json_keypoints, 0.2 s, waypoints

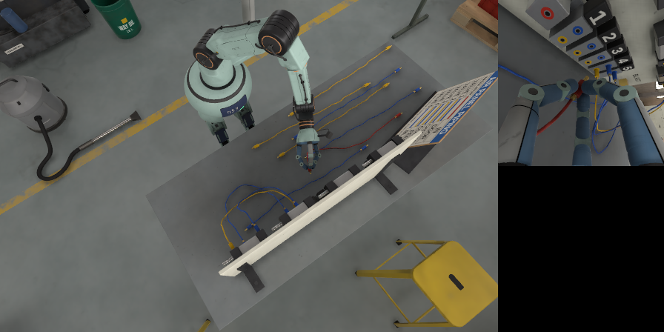R 567 77 966, 81 -47 -35, -28 -83 48, 8, tips 0 -13 145, 8 5 144, -10 10 147. Base. Camera 844 -285 2083, -35 13 -93, 54 84 -8
{"arm": {"points": [469.7, 133.7, 1007.4, 570.9, 88.8, 958.8, 562.9, 65.1, 972.3], "thumb": [0.0, -13.0, 145.4], "index": [8.2, 4.9, 144.5], "middle": [-10.2, 9.8, 146.5]}, "base": [0.0, 0.0, 0.000]}

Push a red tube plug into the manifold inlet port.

{"arm": {"points": [470.5, 132.0, 1013.5, 574.1, 98.8, 961.8, 571.2, 81.3, 971.2], "thumb": [0.0, -9.2, 143.8], "index": [7.1, 4.4, 144.0], "middle": [-8.1, 5.8, 145.0]}, "base": [0.1, 0.0, 0.000]}
